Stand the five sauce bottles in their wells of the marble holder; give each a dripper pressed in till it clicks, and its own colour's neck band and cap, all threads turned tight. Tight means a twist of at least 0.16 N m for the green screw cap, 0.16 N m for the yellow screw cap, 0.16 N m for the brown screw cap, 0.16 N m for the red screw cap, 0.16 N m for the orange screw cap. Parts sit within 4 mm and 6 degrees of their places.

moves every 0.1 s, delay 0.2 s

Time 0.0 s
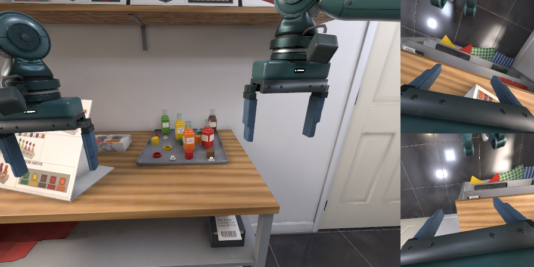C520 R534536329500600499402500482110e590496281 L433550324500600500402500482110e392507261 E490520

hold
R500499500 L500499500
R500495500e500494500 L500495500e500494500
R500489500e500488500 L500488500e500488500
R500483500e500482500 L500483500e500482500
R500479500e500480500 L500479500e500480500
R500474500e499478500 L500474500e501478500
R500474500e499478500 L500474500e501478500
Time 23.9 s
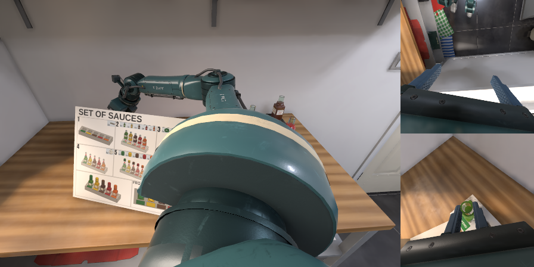C536 R412604411440576526542502591025e510552361 L382543208500600500475500403110e422501145 E424536

R501505500
R500502500
hold
hold
hold
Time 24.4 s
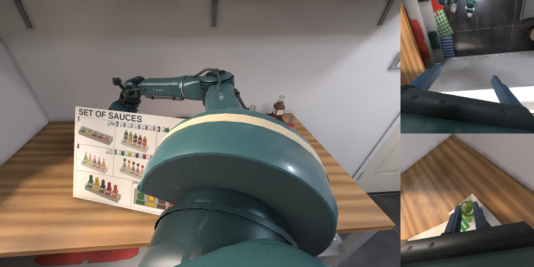C536 R412607411440576526542502591025e509552361 L382543208500600500475500403110e422501145 E424536

R500500500500500500500
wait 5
R501499500
R501500500500500499517
hold
hold
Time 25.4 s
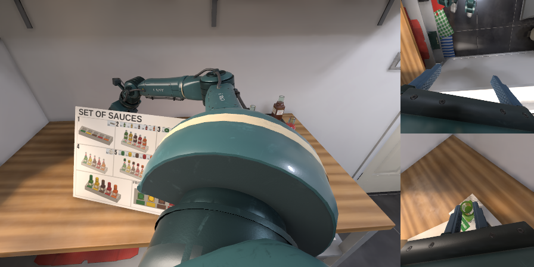C536 R412607411440576526542502591025e509552361 L382543208500600500475500403110e422501145 E424536

hold
R499498500
R500489500
R501479500
R506476502499503500500
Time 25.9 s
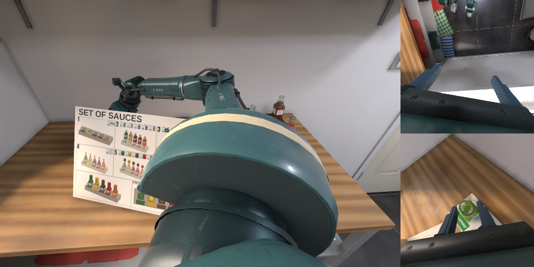C536 R412606411441576526542501591042e509551361 L382543208500600500475500403110e422501145 E424536

R513480503499506500500
R527487506499511500500
R540492508498515500500
R550496510498518500500
R553499511498519499500
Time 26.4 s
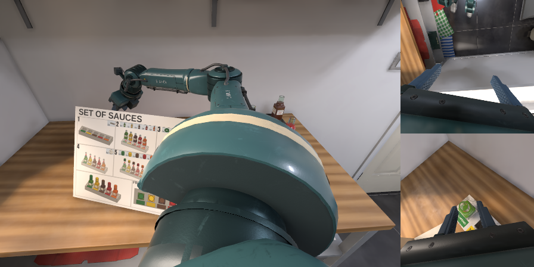C536 R417597412443577531550502587042e515548361 L382543208500600500475500403110e422501145 E424536

R553501511498519499500
R554501511497519499500
R555501510497519499500
R555501510497520499500e528491488
R555502510498520499500
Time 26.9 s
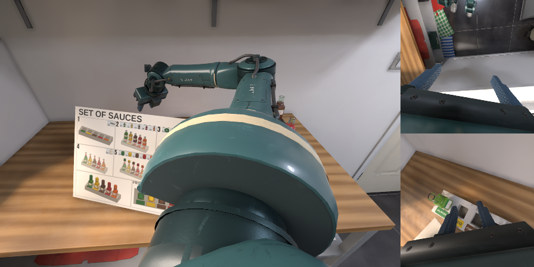C536 R444596418457578545576504565042e533542357 L382543208500600500475500403110e422501145 E424536

R554502510498519499500
R555502510498519499500
R555502509497520499500
R555502509497520499500
R555501509498520499500e516494488
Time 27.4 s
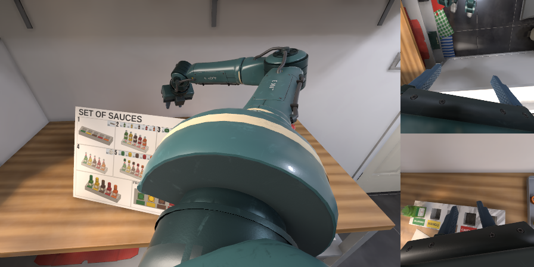C536 R473597423475581554594505535042e546536350 L382543208500600500475500403110e422501145 E424536

R555501509498519499500e515497489
R554501509498519499500
R555501509498520499500
R556502508498520499500
R555501507497520500500
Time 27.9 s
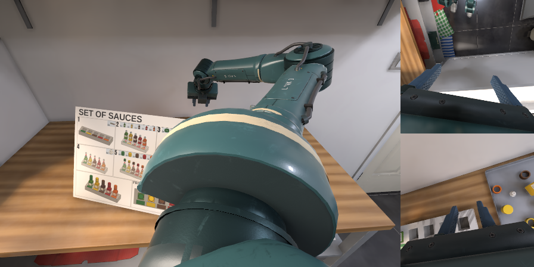C536 R501597427496583555600505500042e554533345 L382543208500600500475500403110e422501145 E424536

R555501507497519499500
R555501508498519499500e504501497
R555501507498519499500e503503498
R554502507498520499500e500503500
R553501507498520499500
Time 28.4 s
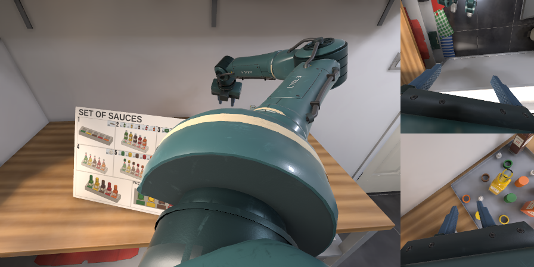C536 R530598432516585550594503465042e557531341 L382543208500600500475500403110e422501145 E424536

R547501506498517499500
R539501504498514499500
R524500502499509499500
R508500501500503500500
hold
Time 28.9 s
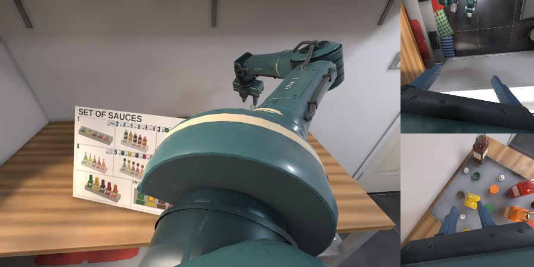C536 R555598435531587539578500437042e556532343 L382543208500600500475500403110e422501145 E424536

hold
R502503504
R505507508500499500500
R504511508500498500500
R503513505
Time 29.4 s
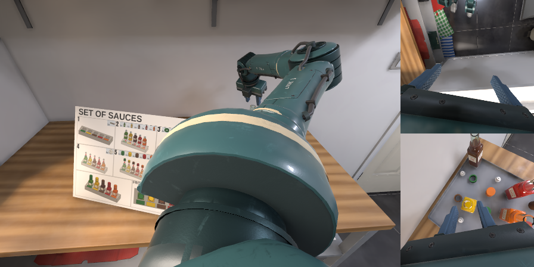C536 R558599435532587538576500435042e555533343 L382543208500600500475500403110e422501145 E424536

R501514503
R501515501
R500514500
R499512500500499500500
R499507500
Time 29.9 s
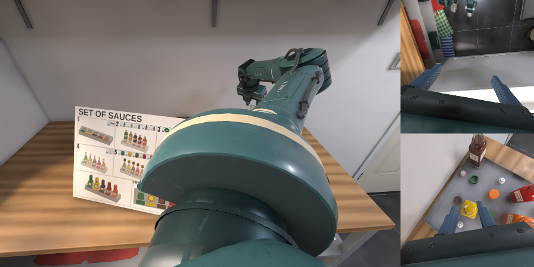C536 R559605438532587538577500437042e553536346 L382543208500600500475500403110e422501145 E424536

R500503500
hold
hold
R500500500500500500475
hold
hold
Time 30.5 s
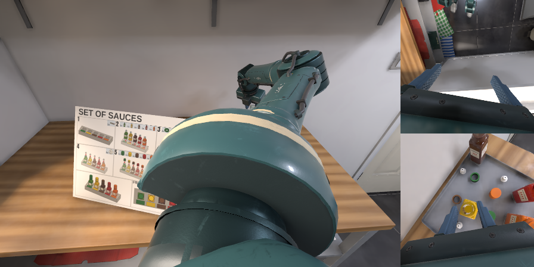C536 R559609438531587539578500437042e552537346 L382543208500600500475500403110e422501145 E424536

hold
hold
hold
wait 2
R500490500e504499496
R500480500e506496494
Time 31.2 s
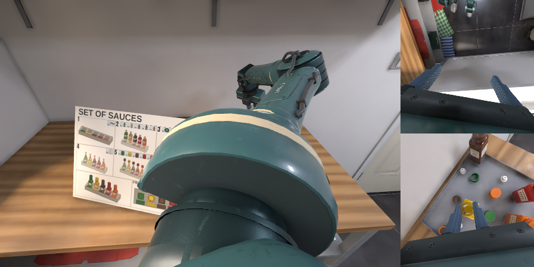C536 R559609438532587539578500437025e552537346 L382543208500600500475500403110e422501145 E424536

R496474499500498500500
R488476498500496500500
R474482495501492500500
R460487493501488500500
R449491491500485500500
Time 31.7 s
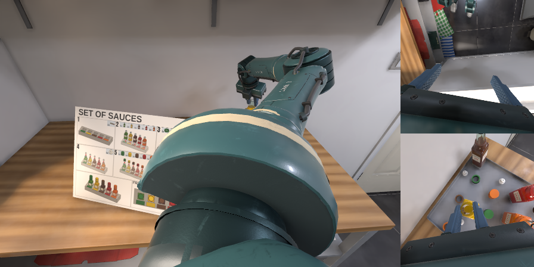C536 R557600438530587539580499439025e554535344 L382543208500600500475500403110e422501145 E424536

R444493490500484500500e500496499
R442495490500483500500e499501501
R442495490500483500500
R442495489500483500500
R443496489500483500500
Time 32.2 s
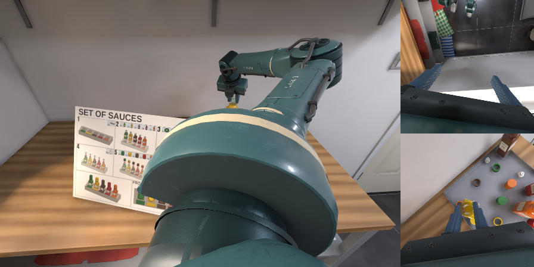C536 R532596433520586546592500462025e555531343 L382543208500600500475500403110e422501145 E424536

R443495489500483501500
R442496489500483501500e488506510
R442495488500484500500e486508511
R442495489500484500500e482508513
R442496488500483500500e481510513
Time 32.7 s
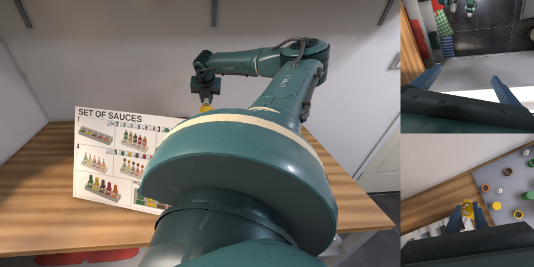C536 R502594427504587550600500492025e550532347 L382543208500600500475500403110e422501145 E424536

R442496488500483500500
R443495488500483500500
R443495488500483501500
R443495488500484501500
R442496488501484500500
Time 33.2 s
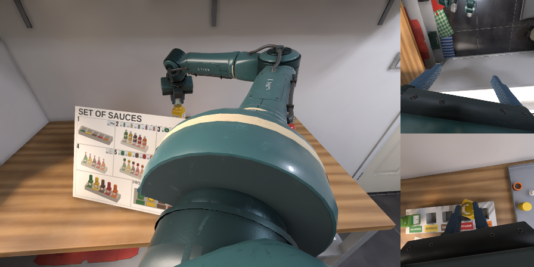C536 R472592421490587548598499522025e540537354 L382543208500600500475500403110e422501145 E424536

R442497487501483500500
R445498488500483501500
R451501489500485501500
R459507491500488500500
R475512494500492500500
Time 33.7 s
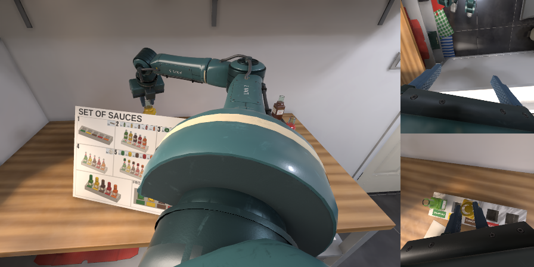C536 R442590415476587543587500549025e524545359 L382543208500600500475500403110e422501145 E424536

R490513497
R500509499
hold
hold
hold
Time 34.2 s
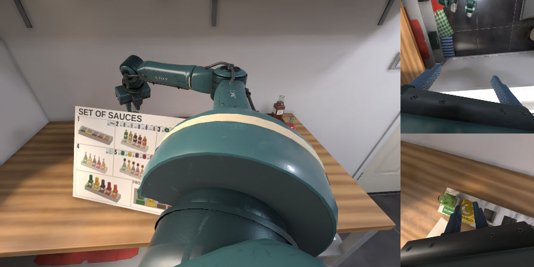C536 R431596413470587540580500560025e516549361 L382543208500600500475500403110e422501145 E424536

R500500500
R498502500
R497504499
R498504499
R500504499
R500505499
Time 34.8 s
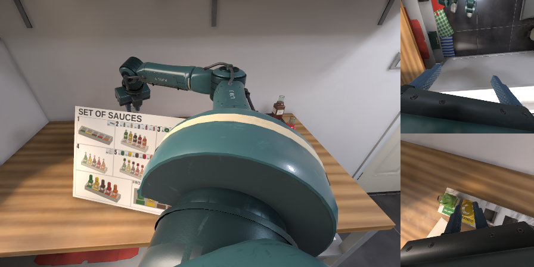C536 R430597413470587540580500560025e515549361 L382543208500600500475500403110e422501145 E424536

R500505500
R500505500
R500504500
R500504499
R500505499
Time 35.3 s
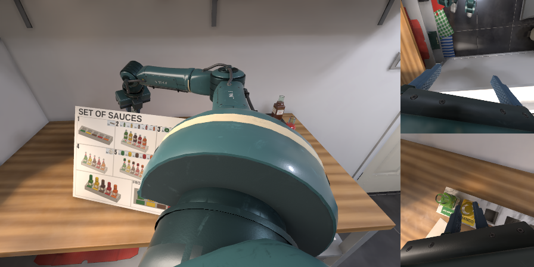C536 R430600413470587540580500560025e515549361 L382543208500600500475500403110e422501145 E424536

R500505499
R500505500
R501504500
R501504500
R500504500
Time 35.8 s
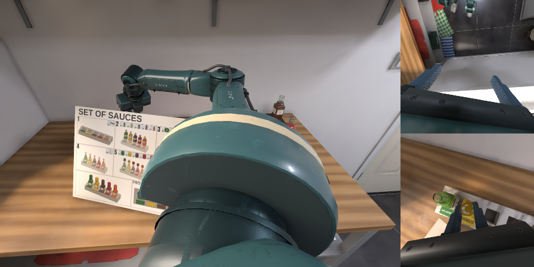C536 R430603412470587540580500560025e515550361 L382543208500600500475500403110e422501145 E424536

R500505500
R500505499
R500505499
R500505499
R501504500
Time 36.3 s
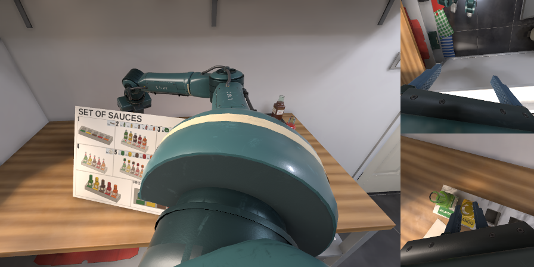C536 R430606412470587540580500560025e515550361 L382543208500600500475500403110e422501145 E424536

hold
R501501500
hold
hold
R500499500500500500500
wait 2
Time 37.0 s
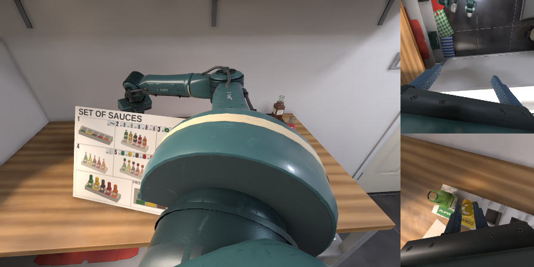C536 R430607412470587540580500560025e515550361 L382543208500600500475500403110e422501145 E424536

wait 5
R500500500500500500517
hold
hold
hold
R500500500
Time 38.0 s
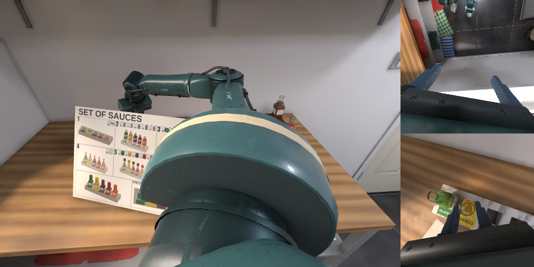C536 R430607412470587540580500560038e515550361 L382543208500600500475500403110e422501145 E424536

R501493500
R501483500
R504477501501501500500
R508478503501502500500
R520481508501506500500
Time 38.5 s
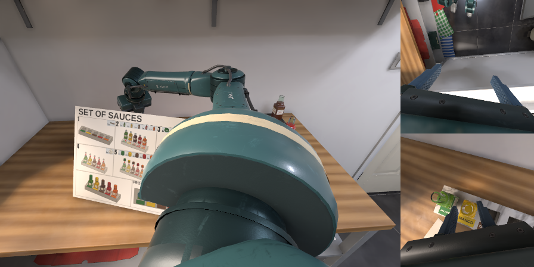C536 R430603412470587540580500560042e515550361 L382543208500600500475500403110e422501145 E424536

R534485514501509500500
R546488518502511500500
R552491520502511500500
R553492520502512501500
R554493520502513500500
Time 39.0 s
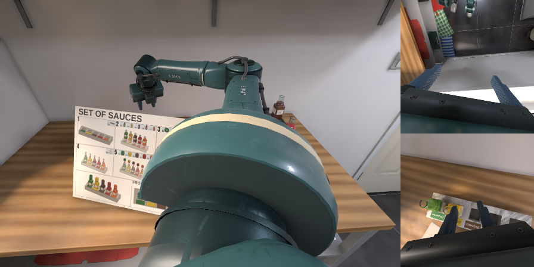C536 R446594419476585546588499548042e524545359 L382543208500600500475500403110e422501145 E424536

R553493520502512500500
R553493520502512500500e523487489
R554493520503512500500e522491489
R553493520503512500500e520492489
R555493520502513500500
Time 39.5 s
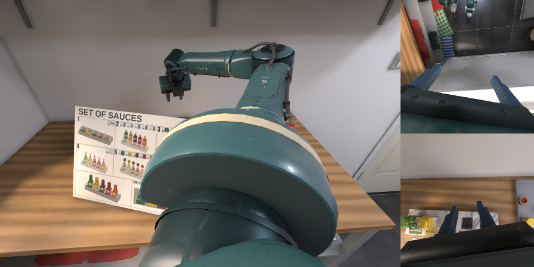C536 R473591429486583553596498528042e538536354 L382543208500600500475500403110e422501145 E424536

R554493520502513501500
R554493520502513500500
R553493519502512500500
R554494519502512500500
R555493520503512500500
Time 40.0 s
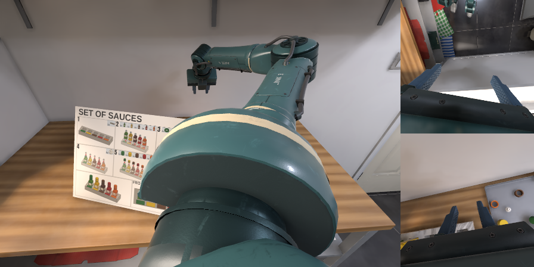C536 R501587439499581559600498506042e547531349 L382543208500600500475500403110e422501145 E424536

R555493520503513500500
R555493519503513500500e504504498
R554494518502512500500
R553493518502512500500
R548494517502511500500
